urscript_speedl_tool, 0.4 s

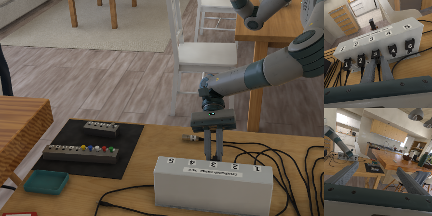R 139 384 1724, -49 7 -87, -87 -14 48, 128. L 124 693 866, -7 50 -86, -96 20 19, 17. Camera 761, -2 50 86, 100 3 0

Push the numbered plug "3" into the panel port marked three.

speedl(in_tool([0.000, 0.000, 0.003, 0.00, 0.00, 0.00]), a=5) # right
rq_move(0) # right
speedl(in_tool([-0.004, 0.000, -0.006, -0.01, -0.02, 0.01]), a=5) # left
rq_move(255) # left
